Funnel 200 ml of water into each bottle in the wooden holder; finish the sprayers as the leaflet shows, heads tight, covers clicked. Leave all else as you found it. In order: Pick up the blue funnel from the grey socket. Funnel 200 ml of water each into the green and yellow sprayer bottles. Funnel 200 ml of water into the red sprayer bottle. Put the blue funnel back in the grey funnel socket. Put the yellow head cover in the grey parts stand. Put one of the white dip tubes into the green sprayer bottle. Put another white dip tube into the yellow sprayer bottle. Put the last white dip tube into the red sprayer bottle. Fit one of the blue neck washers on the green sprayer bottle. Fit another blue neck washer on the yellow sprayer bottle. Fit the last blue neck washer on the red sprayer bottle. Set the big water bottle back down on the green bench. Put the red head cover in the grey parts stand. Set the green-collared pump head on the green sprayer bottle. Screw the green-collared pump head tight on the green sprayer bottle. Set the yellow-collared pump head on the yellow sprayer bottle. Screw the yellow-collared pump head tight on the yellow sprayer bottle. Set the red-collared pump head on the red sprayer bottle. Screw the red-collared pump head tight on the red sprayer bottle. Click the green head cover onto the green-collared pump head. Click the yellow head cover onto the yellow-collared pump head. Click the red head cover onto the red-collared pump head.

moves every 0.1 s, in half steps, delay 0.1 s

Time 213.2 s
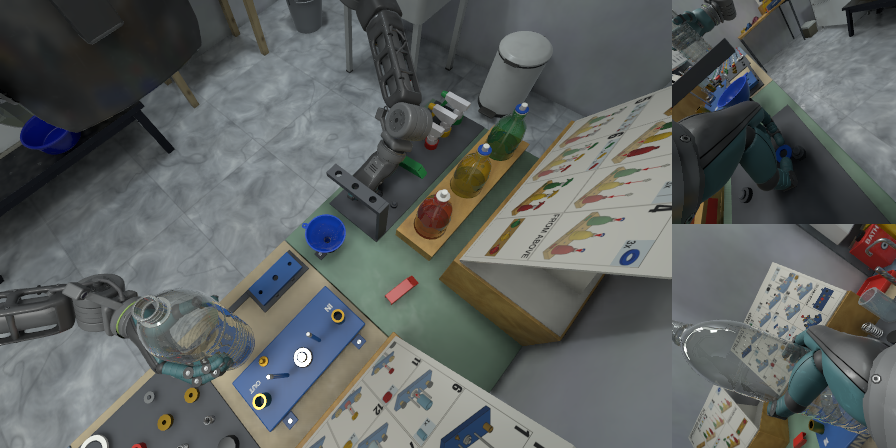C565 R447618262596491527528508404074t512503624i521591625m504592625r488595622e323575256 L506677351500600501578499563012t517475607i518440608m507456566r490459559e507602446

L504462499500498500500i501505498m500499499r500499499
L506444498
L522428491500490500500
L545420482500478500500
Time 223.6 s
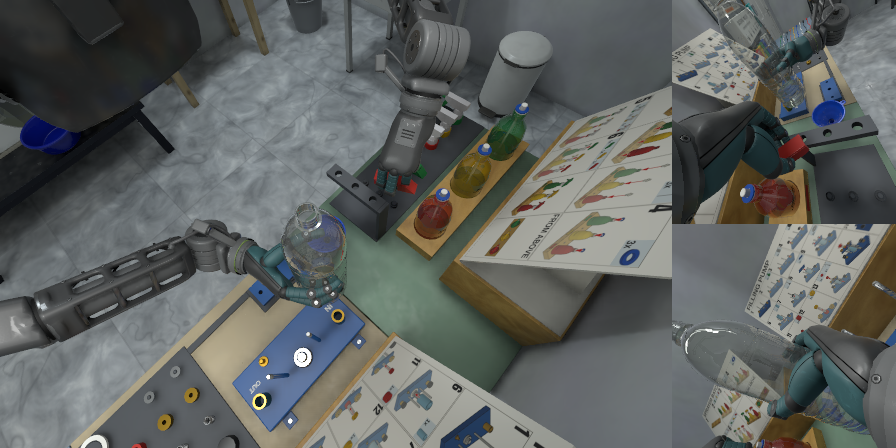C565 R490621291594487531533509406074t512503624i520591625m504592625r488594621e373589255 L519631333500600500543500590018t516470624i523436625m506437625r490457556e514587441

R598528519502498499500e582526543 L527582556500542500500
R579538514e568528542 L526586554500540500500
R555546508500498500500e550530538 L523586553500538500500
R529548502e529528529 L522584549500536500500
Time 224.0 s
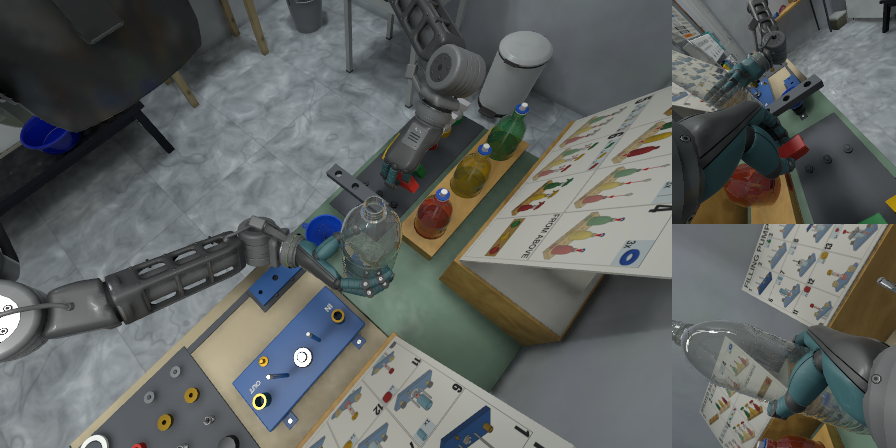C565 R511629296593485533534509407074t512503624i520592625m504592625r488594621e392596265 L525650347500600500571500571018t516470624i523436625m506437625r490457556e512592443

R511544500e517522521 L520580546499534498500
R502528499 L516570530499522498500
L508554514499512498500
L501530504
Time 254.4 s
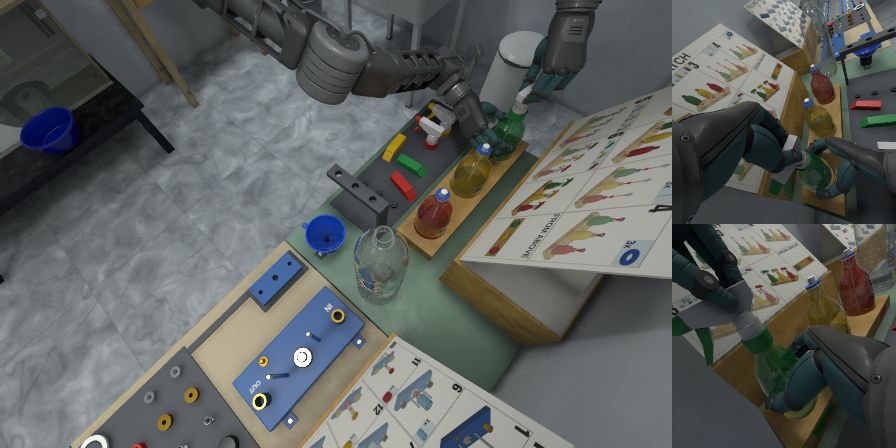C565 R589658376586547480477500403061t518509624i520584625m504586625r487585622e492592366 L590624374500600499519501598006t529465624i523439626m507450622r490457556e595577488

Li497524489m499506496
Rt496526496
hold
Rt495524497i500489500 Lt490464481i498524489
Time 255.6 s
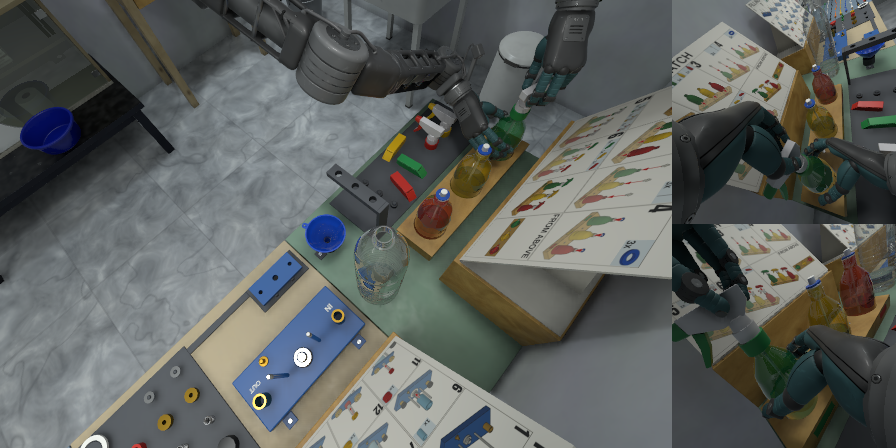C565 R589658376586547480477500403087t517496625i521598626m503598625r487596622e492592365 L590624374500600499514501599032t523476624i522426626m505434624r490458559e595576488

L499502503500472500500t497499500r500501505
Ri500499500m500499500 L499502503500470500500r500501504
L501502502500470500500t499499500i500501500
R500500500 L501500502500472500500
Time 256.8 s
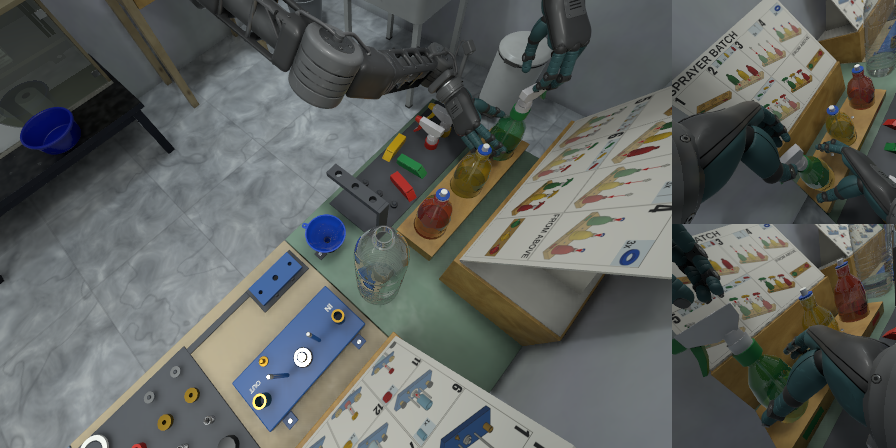C565 R581653378586547481479500402094t515492624i521601625m504601625r488601622e488589358 L585616380500600499479501598036t515479624i524427626m506428625r490460566e596572496

R402486487497508493500 L430568547501572502500
R399494473496510491500 L433578542501574502500e497526519
R416502445498510490500 L436584538501574502500e495532509
R440510419498508490500 L437584536501574502500e493538498
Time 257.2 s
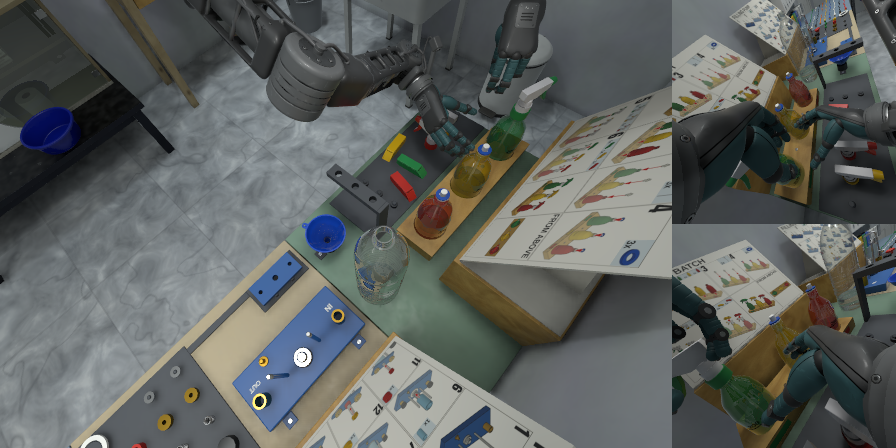C565 R564651375587543477475500403094t515492624i521601625m504601625r488601622e481588351 L573628389500600500523500597036t515479624i524427626m506428625r490460566e596577501

R466514404496506491500 L443586531501566502500
R483516408497504493500 L454586525500554500500
R511520429498498494500 L471576518500534500500
R536522456499492498500 L487560510
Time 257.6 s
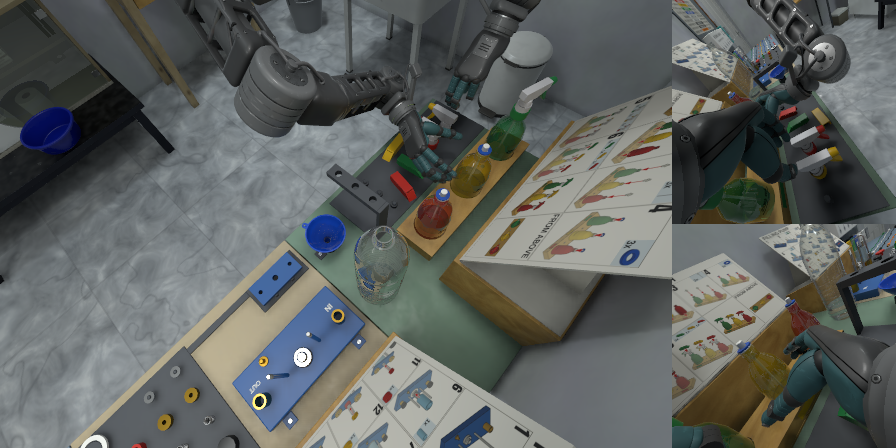C565 R555653358589537473470500404094t515492624i521601625m504601625r488601622e471586343 L562645395500600500564500577036t515479624i524427626m506428625r490460566e594585500

R548522474500488500500 L500536504
R543518485500488500500 L503516501
R527512492
R512504497
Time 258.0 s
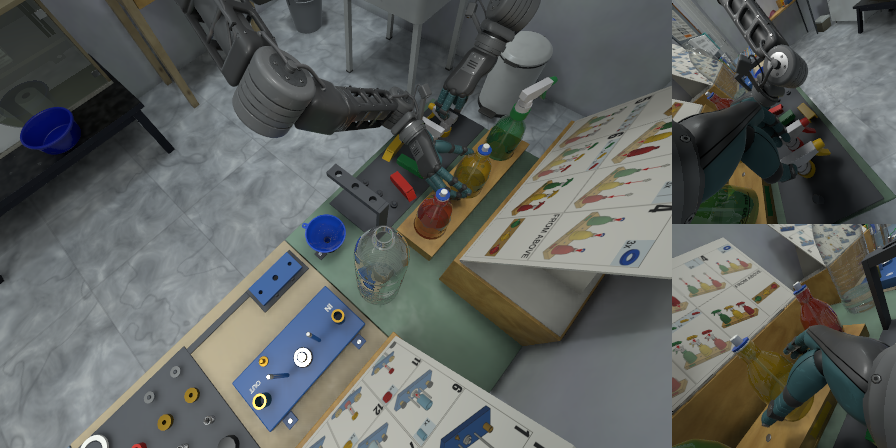C565 R564657351591536479478500402094t515492624i521601625m504601625r488601622e472586344 L560654397500600500569500572036t515479624i524427626m506428625r490460566e593589499

hold
hold
Rt500503500i500498500m500498500r500499500 L500514500t500499500i500503500m500502500
R500500500t500512500i500488500m500488500r500489500 L501526497t500496500i500506500m500505500
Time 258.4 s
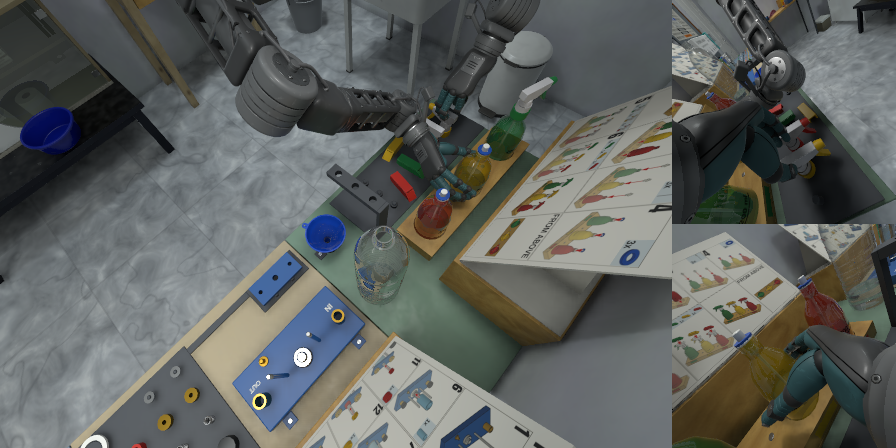C565 R565658351591536479478500402094t515492624i521601625m504601625r488601622e472586344 L560654396500600500569500573036t515479624i524427626m506428625r490460566e593589499

R499500503503500501500t500512500i500488500m500488500 L499534498
Rt500511500i500489500m500488500r500489500 L499528498t500496500i500506500m500505500
R501500502500500500500t500511500i500489500m500488500r500489500 L498518501t500497500i500506500m500505500
Rt500503500i500488500m500488500r500489500 L500506500499500498500t500497500i500506500m500505500
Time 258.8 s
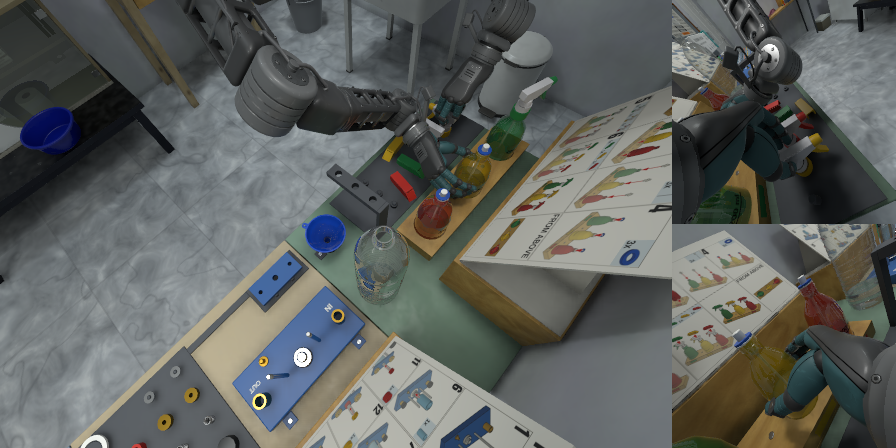C565 R564658351591537480478501402070t515504624i521589625m504589625r488590622e472586344 L560660396500600500569500573027t515475624i524433626m506433625r490460566e592592498

Rt500501500i500501500m500500499r500495500 Lt499497500i500506500m500505500
Rt500512500i500497500m500499500 Lt499497500i500506500m500505500
Rt500523499i500493499m500496499r500497499 Lt500496500i500506500m500505500
Rt501528497i500487499m500493499r500497499 Lt500496500i500506499m500505500
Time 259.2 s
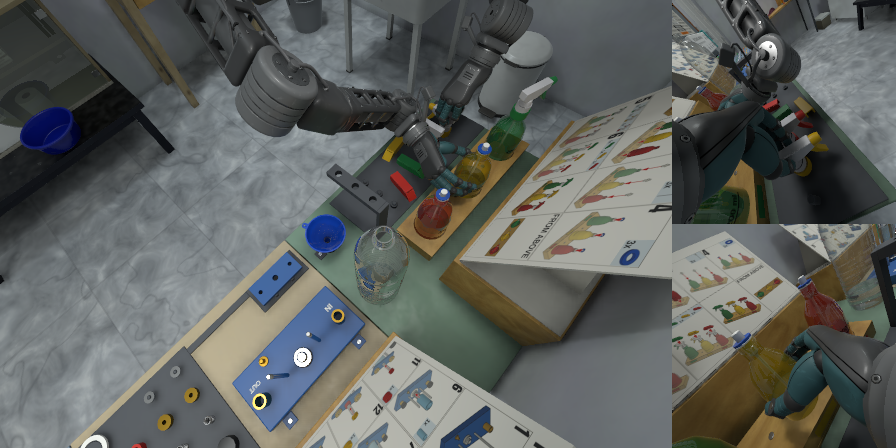C565 R565658351591537480478500402067t516504624i521585626m504586625r488583622e472587344 L560660396500600500569500573017t515472624i524441626m506439625r490460566e592592498

Lt500501500i500502499m500505500
Rt501527497m500492499 Lt501496499i499504499m500502499
Ri499487499 Lt501486496i498507498m499504497r500500498
L500498500t502477493i498510497m499507496r500500497
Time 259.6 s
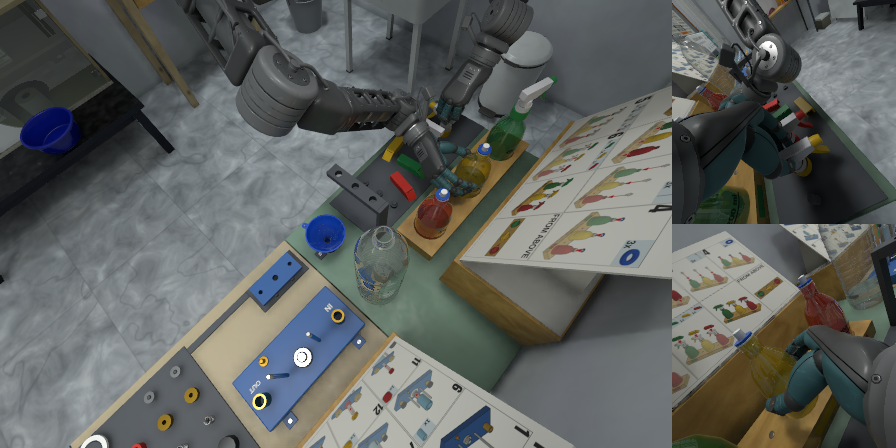C565 R565658351591537480478500402063t516507624i521585625m504586625r488583621e472587344 L560660396501600500569500573013t515472624i524444626m506443625r490460566e592592498

L500480500t502476492i498511495m499509495e506484500
L501454497t503477492i497513495m500510495r500500497
L502428493500492500500m500511495r500500497
L503414486501480502500
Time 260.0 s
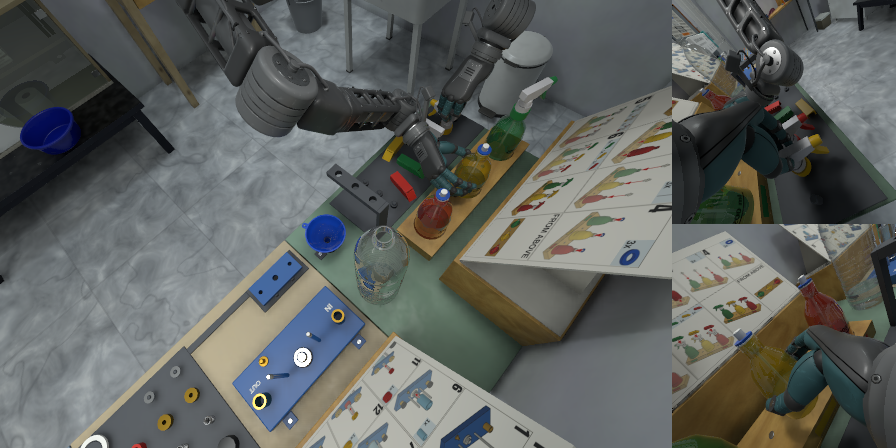C565 R565658351591537480478500402063t516507624i521584625m504586625r487583621e472587344 L560654396501600500568500573011t514469624i524444626m506443625r490460562e593588498

L507422474501456502500r500500497
L512438461500434500500
L510452455500422500500
L510456455500418500500r500499498
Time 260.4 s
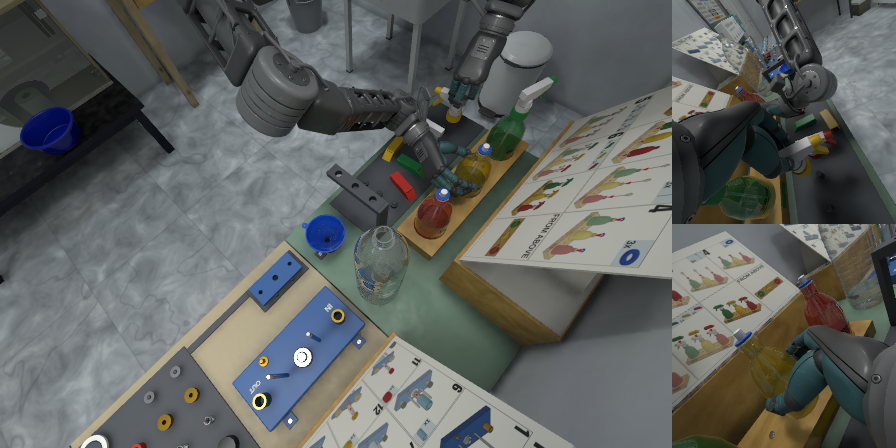C565 R565658351591536480478500402063t516507624i521584625m504586625r487583621e472587344 L562641391500600500546500589011t515469624i523444626m507443625r490460559e595583499

L511458457500418500500
L511460457500418500500e497492454
L509462458500418500500r500499499e493492438
L509462458499418498500e488492427
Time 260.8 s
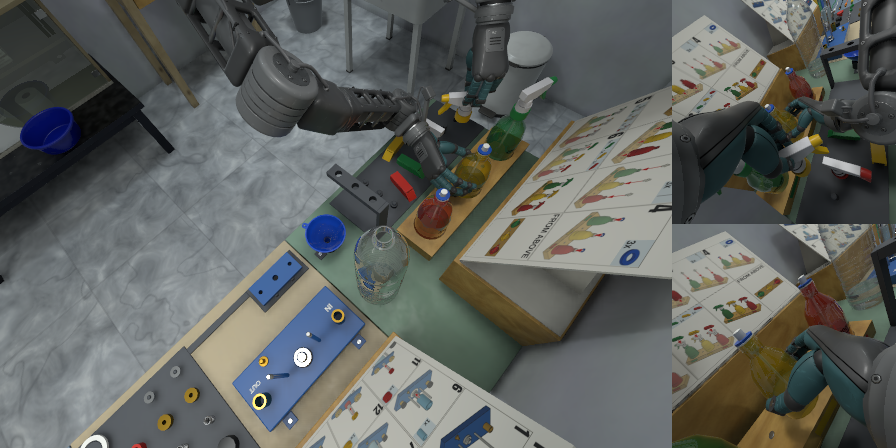C565 R565658351591537480478500402063t516507624i521584625m504586625r487583621e472587344 L564631381500600500483500599011t515469624i523444626m507443625r490459557e594580489

L512462459499418498500e483492420
L513460456500418500500
L513460456500418500500
L510460455502418499500
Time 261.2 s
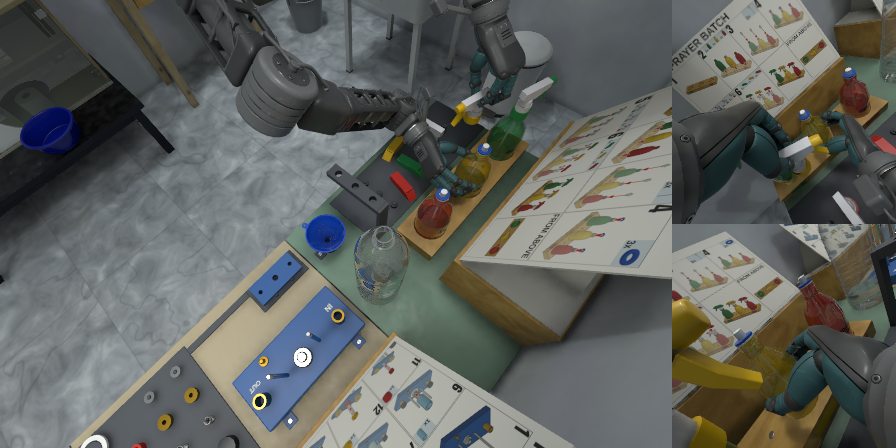C565 R565658351591537480478500402063t516507624i521584625m504586625r487583621e472587344 L567623372500600499432500573011t515469624i523444626m507443625r490458556e590579471

L509460451502418499500
L505464448502418499500e437476391
L500470446502418499500e429448393
L496474446502420499500e420426396
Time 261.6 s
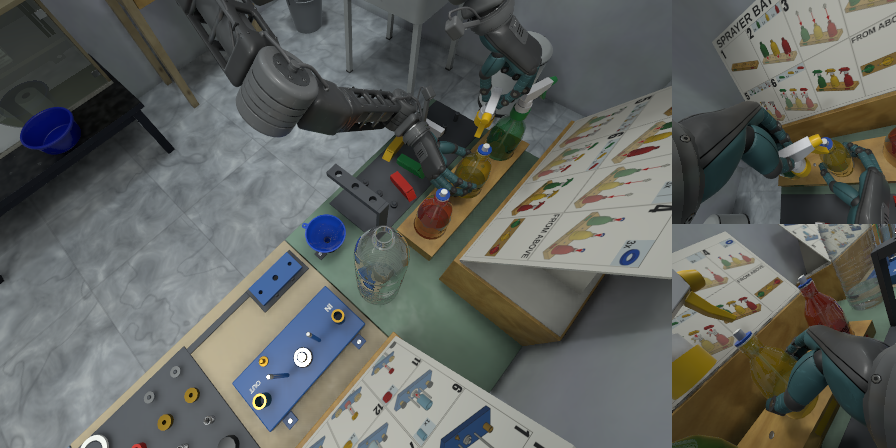C565 R565658351591537480478500402063t516507624i521584625m504586625r487583621e472587344 L568615363500600500403500524011t515469624i523444626m507443625r490458556e578573450

L494476447502422499500e410426404
Re499502498 L492482452499428498500e400448415
R498500501 L492498464499448498500e418484440
L494516479500468500500e444508462
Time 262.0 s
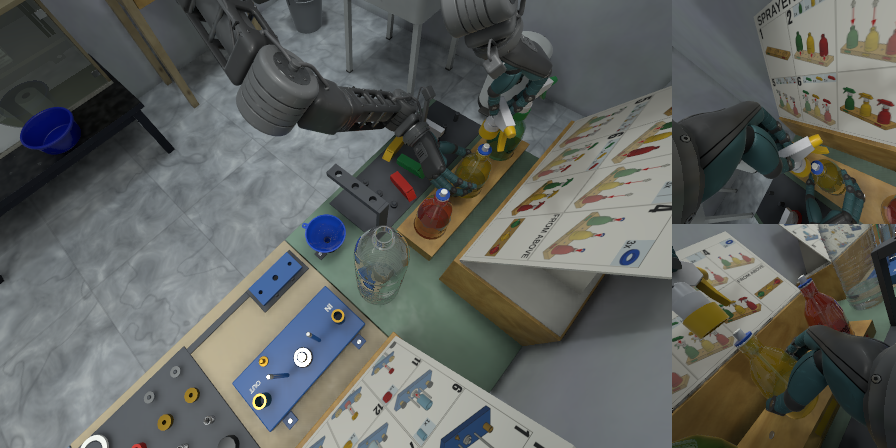C565 R565658351591536480478500402063t516507624i521584625m504586625r487583621e472586344 L567611352500600500404500472011t515469624i523444626m507443625r490458556e559563433

L499518492500486500500e474510482
Le491506495
L502500499
hold
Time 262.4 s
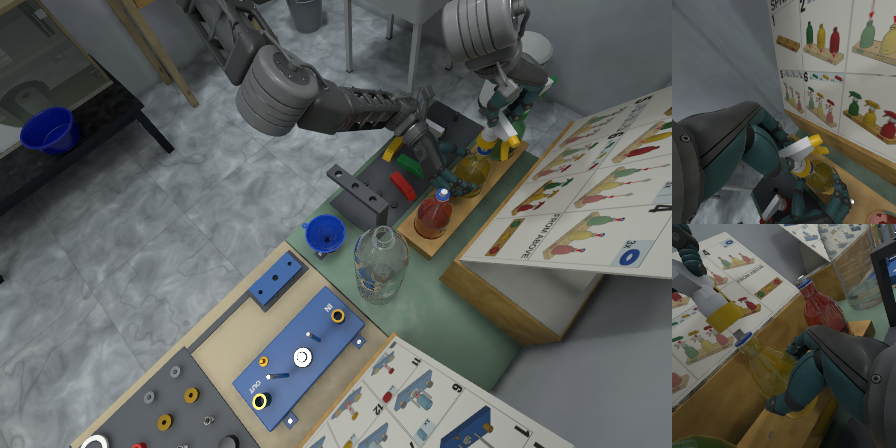C565 R564658351591537479478500402063t516507624i521584625m504586625r487584621e472586344 L566614350500600500407500463011t515469624i523444626m507443625r490458556e556564431

hold
hold
hold
R501502502
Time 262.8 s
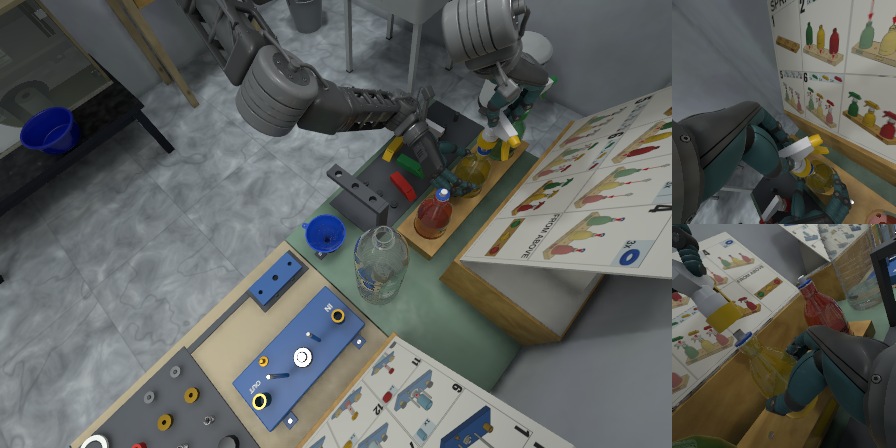C565 R564658351591537480478500402063t516507624i521584625m504586625r487584621e472586344 L566614350500600500407500463011t515469624i523444626m507443625r490458556e556564431

hold
hold
L501506504497498497500
L502512506493498494500
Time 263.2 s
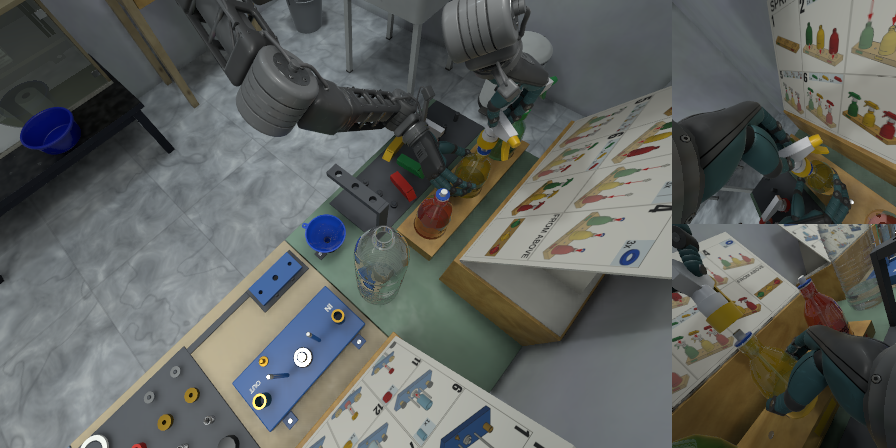C565 R564658351591536479478500402063t516507624i521584625m504586625r487584621e472587344 L566614350500600500407500463011t515469624i523444626m507443625r490458556e556564431

L502518506494500496500
R501500502 L501518502
L500518500
L500514500
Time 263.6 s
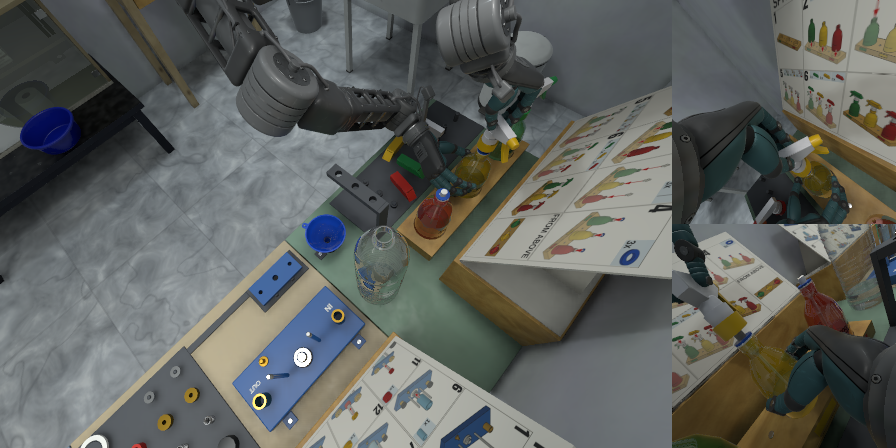C565 R564658351591537479478500402063t516507624i521585625m504586625r487584621e472587344 L567617351503600496407501463011t515469624i523444626m507443625r490458556e558566433

L500512500
L500510500
L500508500
L500506500
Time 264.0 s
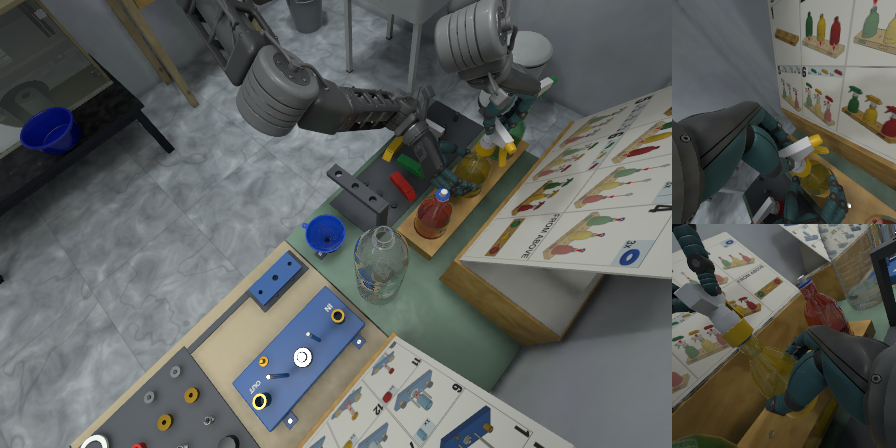C565 R564658351591537480478500402063t516507624i521585625m504586625r487584621e472587344 L567619351503600497407501463011t515469624i523444626m507443625r490458556e558567432

L500506500
L500508500t504478492i498512495m498511495r500499499
L500510500
L498510501
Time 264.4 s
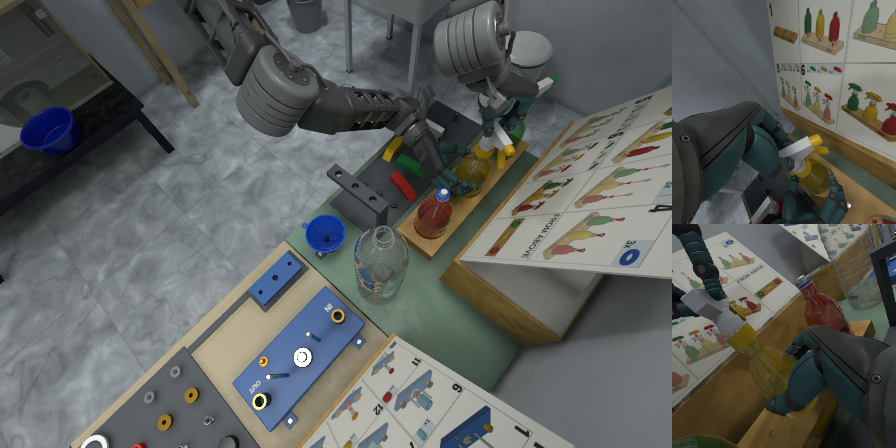C565 R565658351591537480478500402063t516507624i521585625m504586625r487584621e472587344 L567621351503600497407501463011t515469624i524444626m506443625r490457556e558569432

hold
L500502500
hold
hold
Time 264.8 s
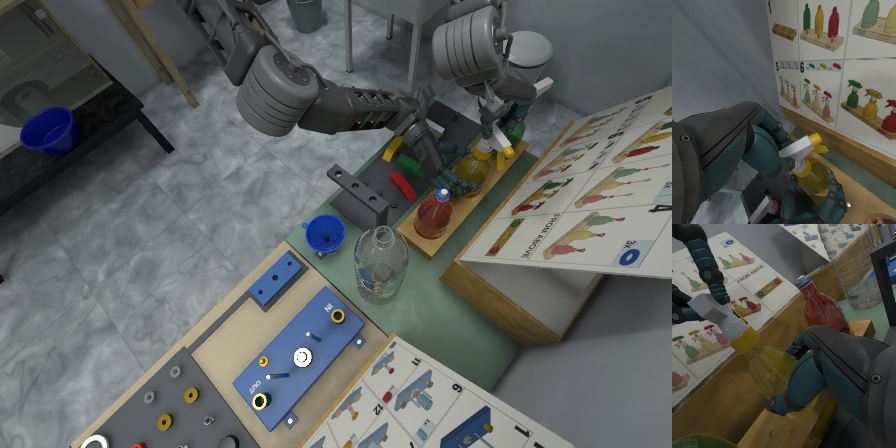C565 R565658352591537480478500402063t516507624i521585625m504586625r487584621e472587344 L567622351503600497407501463011t515469624i524444626m506443625r490457555e558569432

hold
L500504500
L500506500500502500500
L500508500500512500500m500509495
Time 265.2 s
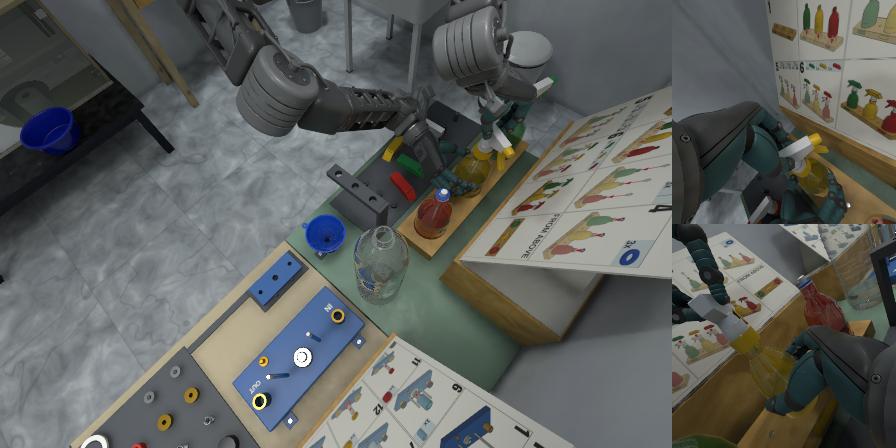C565 R565658352591537480478500402063t516507624i521585625m504586625r487584621e472587344 L567622351503600497407501463011t515469624i524444626m506444625r490457555e558569432

L500506500500524500500
L500506500502534499500
L498504501502542499500
L497504499502550499500
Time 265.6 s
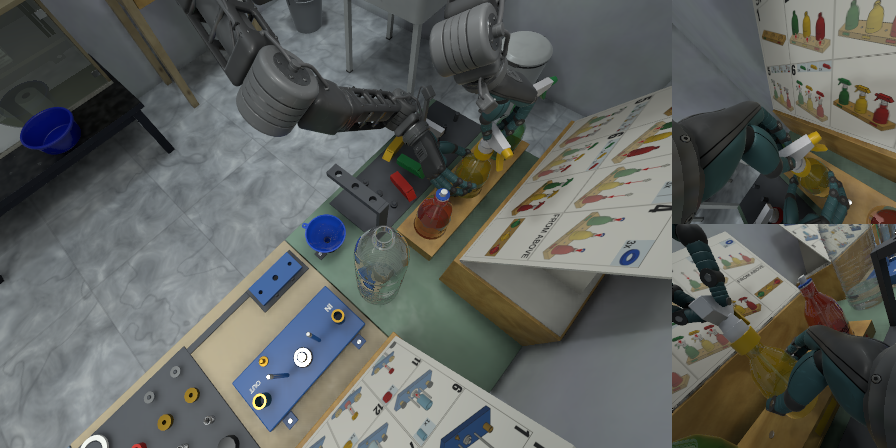C565 R565658351591537479478500402063t516507624i521585625m504586625r487584621e472587344 L567622350503600497402502480011t516469624i524444626m506444624r490457555e563569436

L498504501501558497500t501478492i497513495m499509496
L498504501501562497500
L497504499502562499500
L497504499502560499500
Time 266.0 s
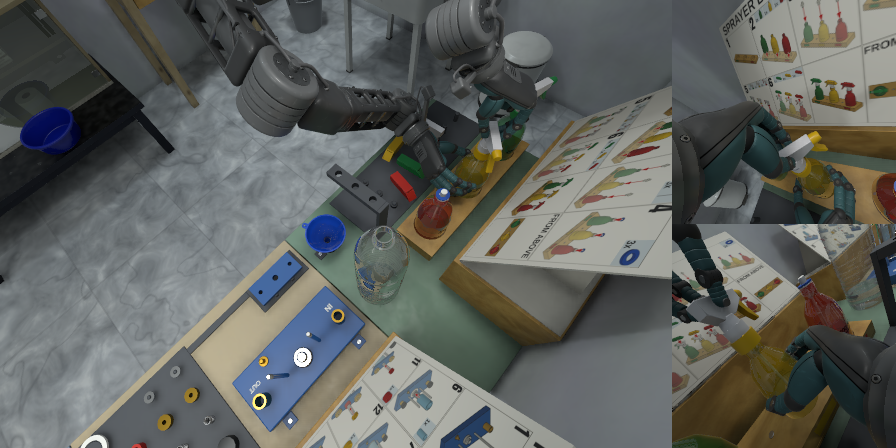C565 R565658351591537479478500402063t516507624i521585625m504586625r487584621e472587344 L567622350503600496402504519011t516469624i524444626m505444625r490457555e572568444

L497504499502560499500
L498504501502562499500
L497504499502562499500
L496504500501562497500
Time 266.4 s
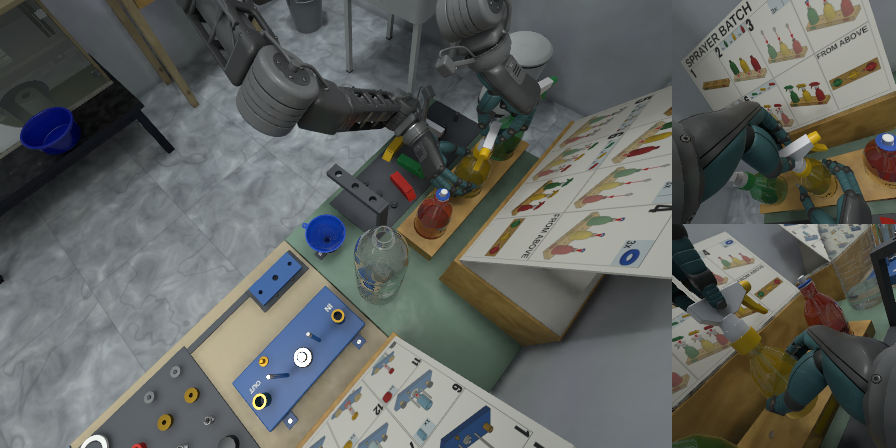C565 R565658351591537479478500402063t516507624i520585625m504586625r487584621e472587344 L567622349503600497419504558011t516469624i524444626m505444625r490457555e580567452

L494504502501560497500
L496504501502560499500t500478492m500509496
L496504501502560499500
L496504501500552500500
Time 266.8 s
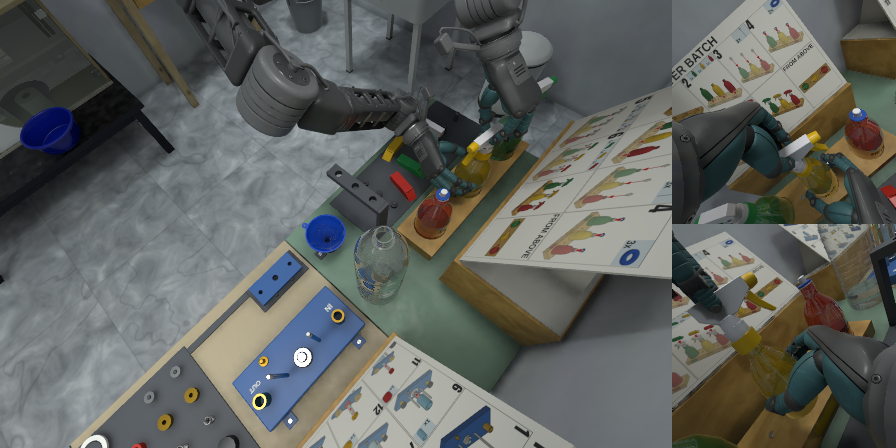C565 R564658351591537479478500402063t516507624i520585625m504586625r487584621e472587344 L566622349503600497445504583011t516469624i524444626m505444625r490457555e583568457

L496504501500542500500
L498504501500524500500
hold
L498504501500502500500
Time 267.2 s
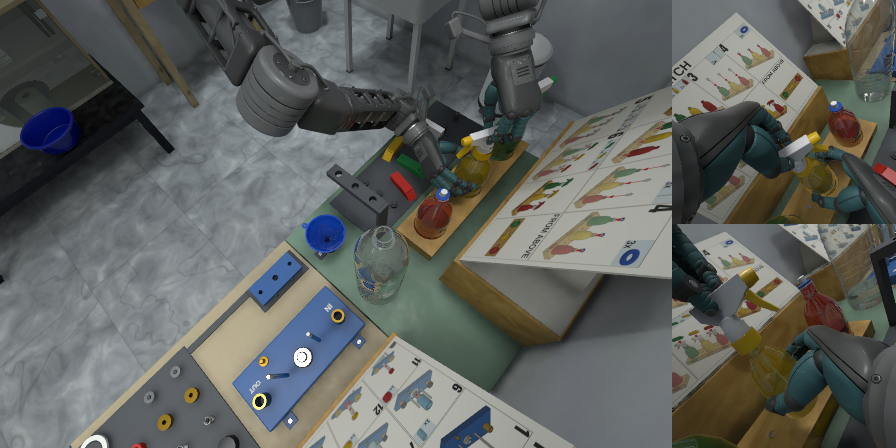C565 R564658351591537479478500402063t516507624i520585625m504586625r487584621e472587344 L566622349503600496471504596011t515469624i524444626m506443625r490457555e586569461

hold
L500500500500500500500t500484495i498510496m500507497
Lt500494499i499504499m500502499
L500498500t500501500i500499500m500499500
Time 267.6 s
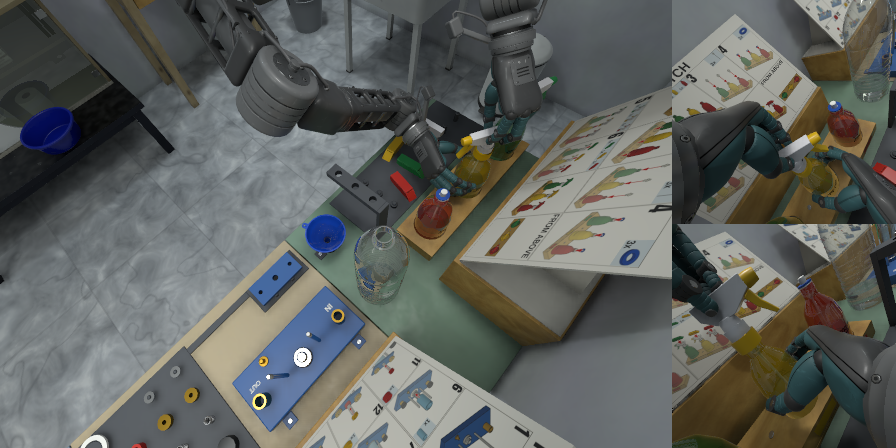C565 R564658351591537479478500402063t516507624i520585625m504586625r487584621e472587344 L566622349503600496471504596011t515469624i524444626m506443625r490457555e586569461

Lt500503500i500496500m500497500
L500494500t500504500i500495500m500495500
L499476496497502499500t500516500i500480499m500482500r500502504
L500458489492500497500t500514500i500483499m500484500r500503506
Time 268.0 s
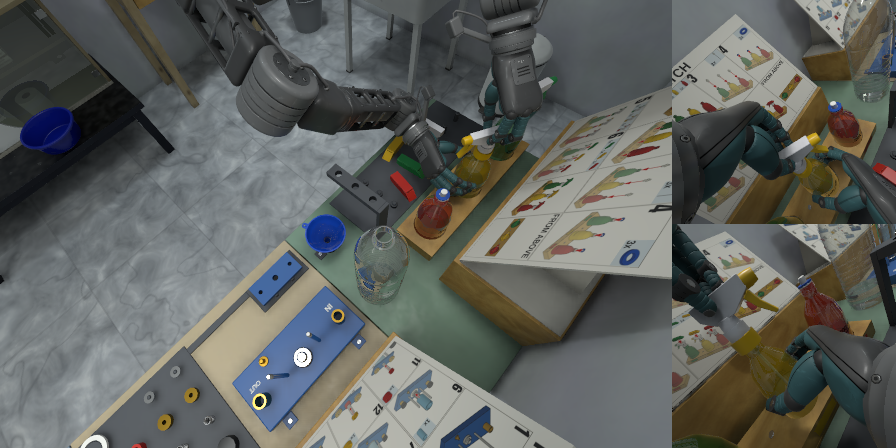C565 R565658352591537480478500402063t516507624i521585625m504586625r487584621e472587344 L566622349503600496471504596017t515473624i524441626m506440625r490457555e586569461

L504460462474498493500t500508500i499488499r500502508
L505476436452498489500t500499500
L498496425443498486500r500500504
L493508434447496487500r500500503
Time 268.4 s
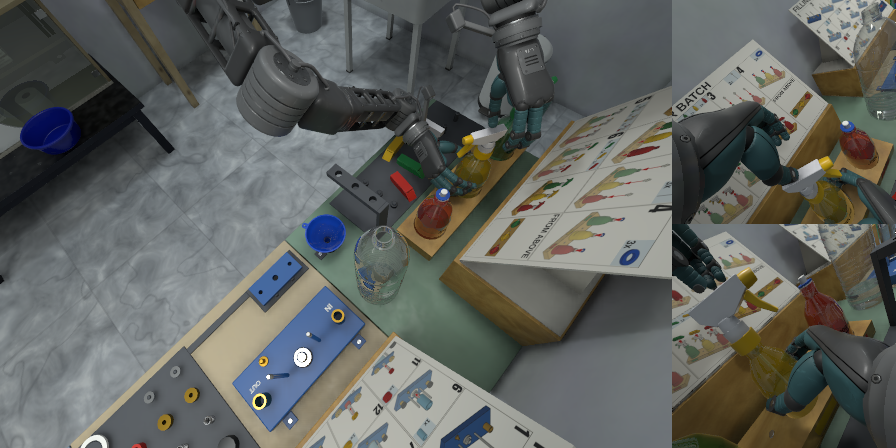C565 R565658352591537480478500402063t516507624i521585625m504586625r487584621e472587344 L567614339509596474472527592044t515483624i523424625m506424625r490459564e585572461

L486524460466494490500
L480536488485492495500e486542493
L472528511496490500500e492524497
L471512524498486501500e498512501
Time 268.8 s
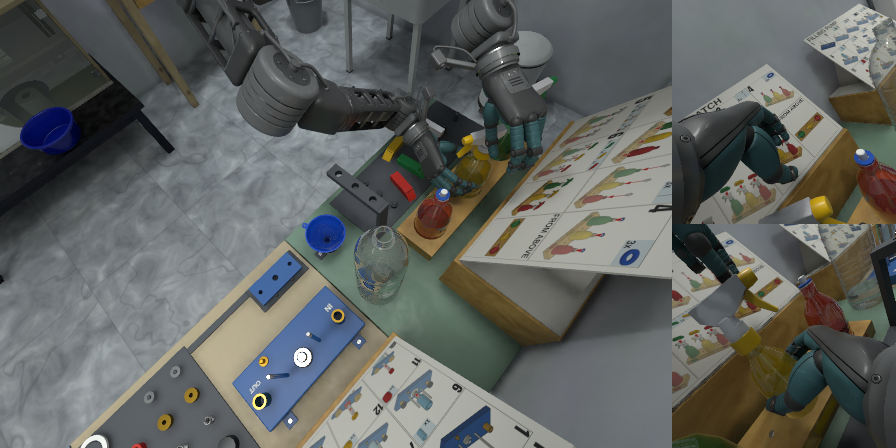C565 R565658352591537480478500402063t516507624i521585625m504586625r487584621e472586345 L564619332516589456470546583043t515482624i523424625m506424625r490459566e582581459

L473504545500480500500
L479502566502474499500
L499502578500472500500
L523500575500472500500
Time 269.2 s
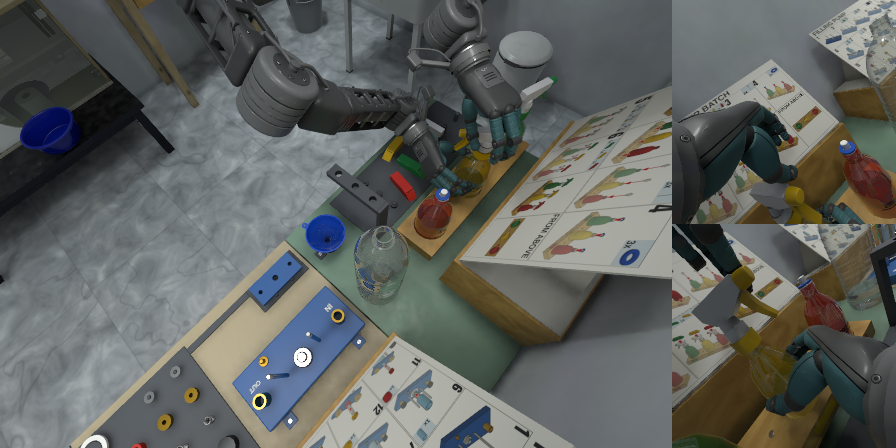C565 R564658352591537480478500402063t516507624i521584625m504586625r487584621e472587344 L559620342522588459458547578041t515481624i523424625m506424625r490459566e584584463

L552502561502470499500t500502500e518500534
L568500542502470499500e515494526
L579500514502472499500e506494509
L577500489502472499500e496496491
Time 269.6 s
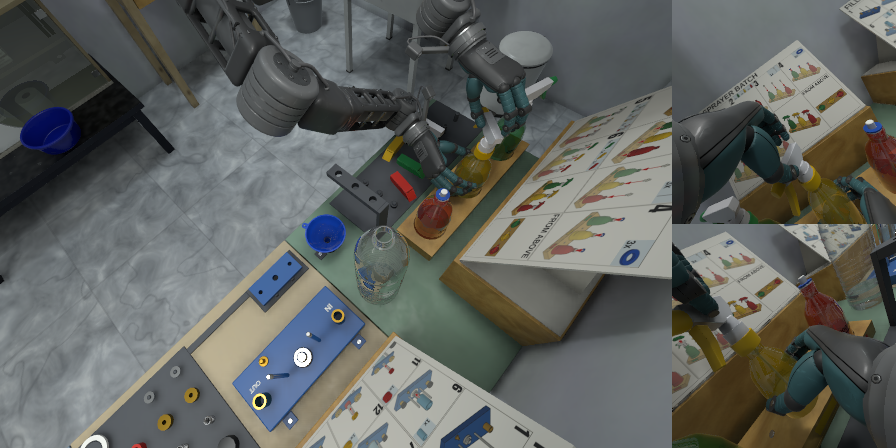C565 R565658352591536479478500402063t516507624i521584625m504586625r488583621e473587345 L570620354530588464443547567043t517482624i523424625m506424625r490459566e587584468

L564500462500472500500t498500500
L546500443499472498500t498498500
L518502432499472498500
L492502430499472498500
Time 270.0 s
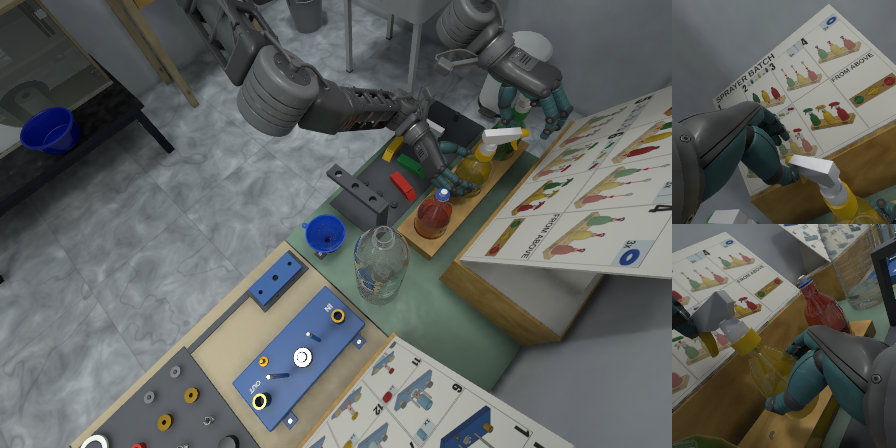C565 R565658351591537479478500403063t517507625i520585625m504586625r487583621e472587344 L582620347535589470432546556045t514484625i523424625m506424625r490459566e583584461

Rt498526497i500486499 L462502442500472500500t500497500e427498413
L441502461500472500500t501497500e426496422
L428502488499474498500t502498500
L425504512499472498500
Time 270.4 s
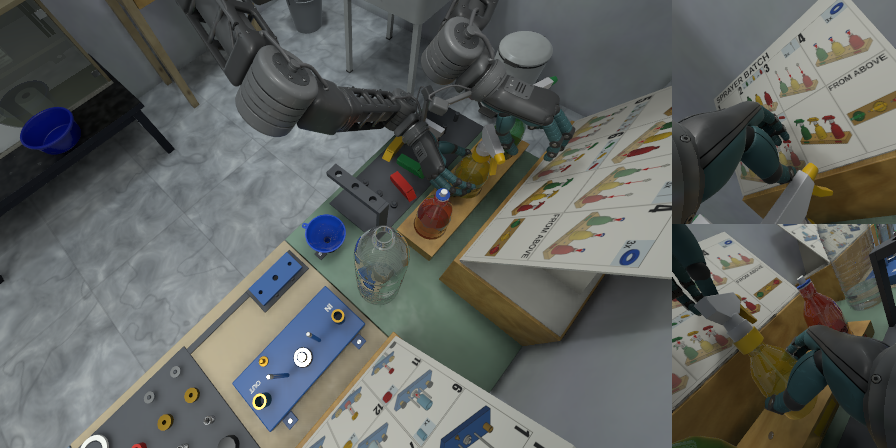C565 R564658351591537479478500403062t518508625i521585625m504586625r487583621e472587344 L575620336541589479421546540041t513480624i523424625m506424625r490459566e566585441

L435504541500472500500t503502500
L452502562500472500500
L480502579502472499500t501503500e511510513
L504500580502472499500t500503500
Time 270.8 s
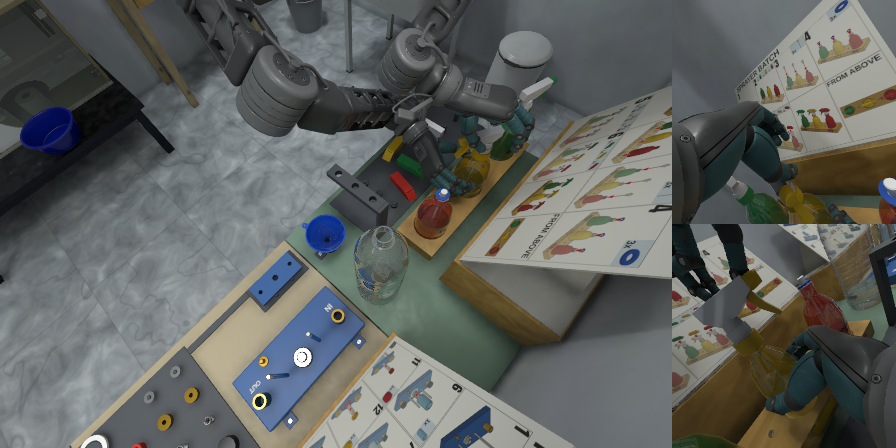C565 R564658352591537479478500402063t516507625i521584625m504586625r487583621e473587345 L563621345545588487415547524041t516480624i523424625m506424625r490459566e563588440

L519500564502478499500t499503500
L521498541500486500500
L513480516501492502500t497501500e517470504
L506466500501490508500e510436487
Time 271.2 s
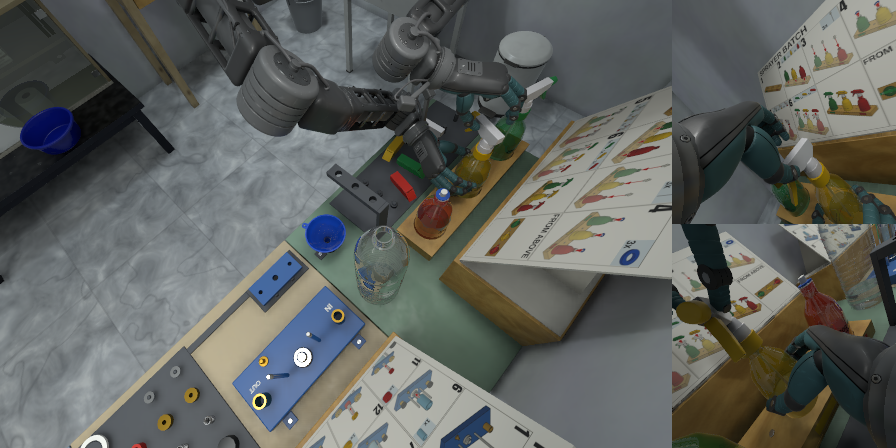C565 R565658352591537480478500402063t515507625i521584625m504585625r488583621e473587345 L566620357546588493412547512045t518484624i523424625m506424625r490459566e567587443

L502468484501478523500t496498500e487434468
L504488477499464541500e470454462
L502502473498456550500t499498500e461458462
L502508473496454549500t501499500e461456466
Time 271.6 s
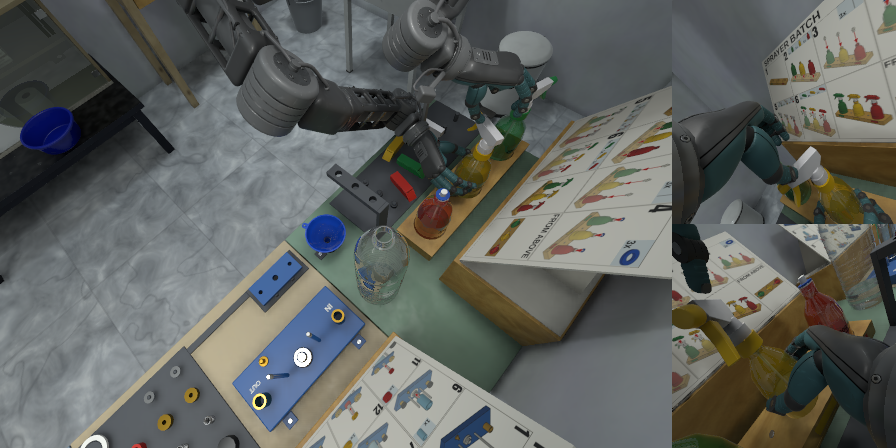C565 R565658352591537480478500402063t515507625i521584625m504585625r488583621e472587344 L567616354528596499404528495043t514483624i523424625m506424625r490459566e562576436

L502506478497462540500e463468472
L500504485498474529500e471480481
L500504494500488515500e488484492
hold
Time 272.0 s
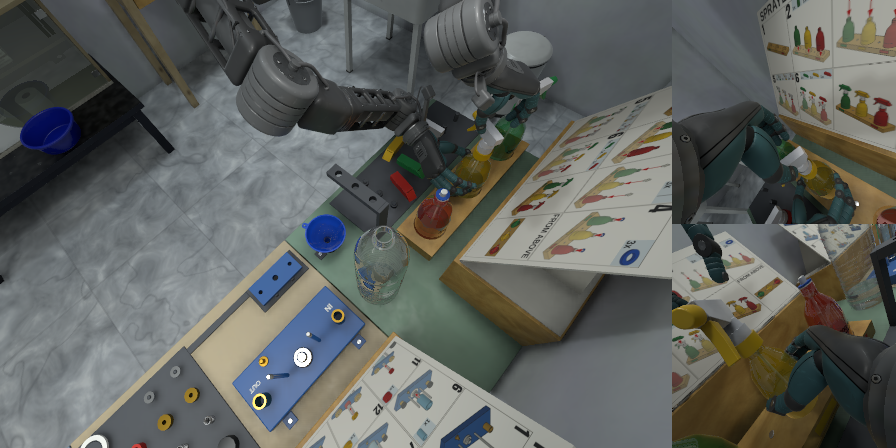C565 R565658352591537480478500402063t515507625i521584625m504586625r487583621e472586345 L566617350504600502404504472043t515482625i523424625m506424625r490459566e557571432

hold
L500498500500500500500
hold
hold
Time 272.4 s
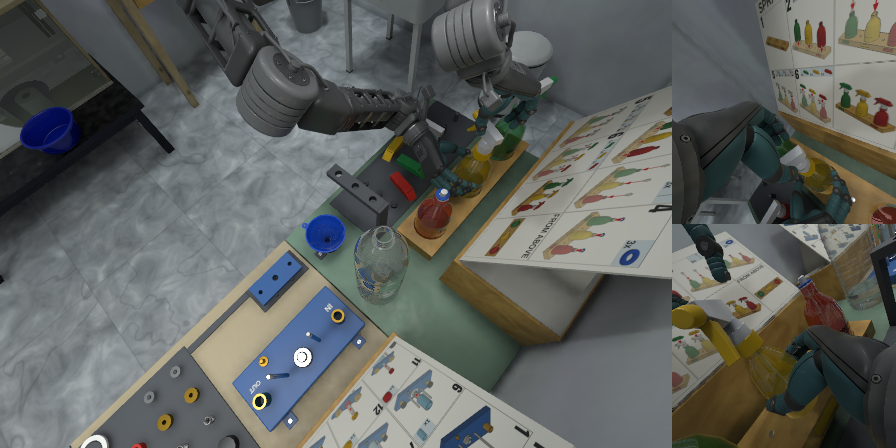C565 R565658352591537480478500402063t515507625i521584625m504586625r487583621e472587344 L566618350502600501404502471043t515482624i523424625m506424625r490459566e557570432

L501512504t500495500i500504500m500505500
L504526505e505502502
L504534505t500495500i500504500m500505500e503504501
L503528501t500495500i500504500m500505500e500506500
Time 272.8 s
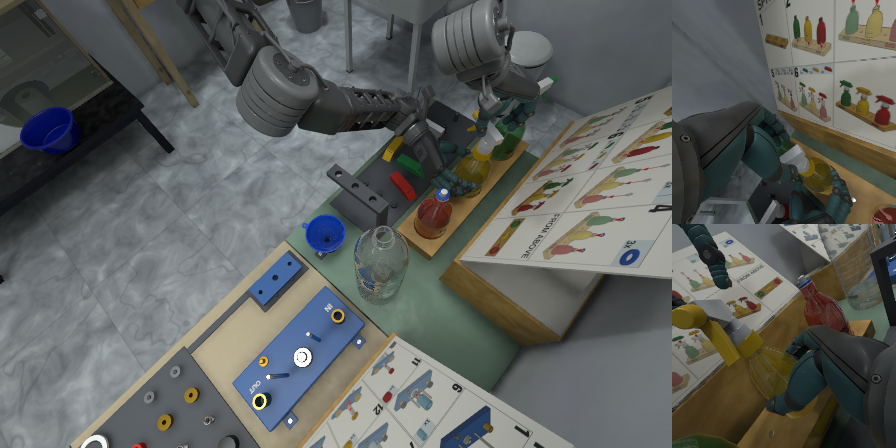C565 R565658352591537480478500402063t515507625i521584625m504586625r487583621e472586345 L566621351502600501404502471035t515478625i523428625m506428625r490459566e557571432

L500518500t500496500i500504500m500505500e501504502
L500508500t500496500i500504500m500505500e500502500
Lt500495500i500504500m501505500
Lt500495500i500504500m501505500
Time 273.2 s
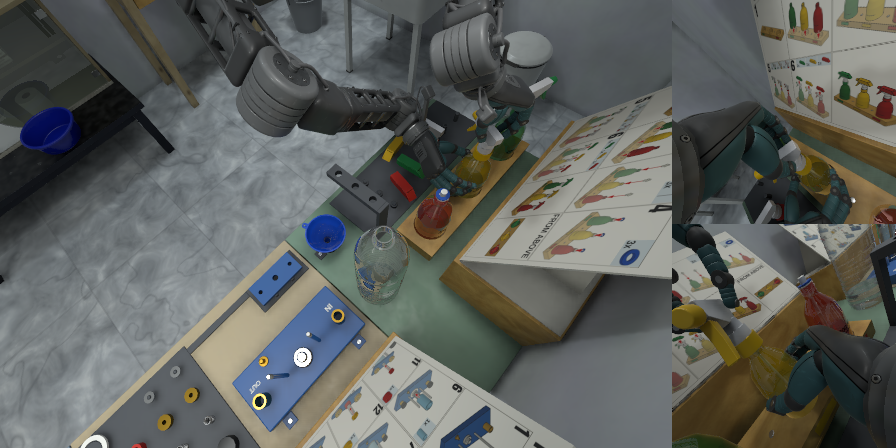C565 R565658352591537480478500402063t515507625i521584625m504586625r487583621e472586344 L567624351502600501404502471025t515474625i523432625m506434625r490459566e557571432

Lt500495500i500504500m500505500
Lt500495500i500504500m500506500
Rt501526497 Lt500499500i500504500m500506500
Li500504500m500506500
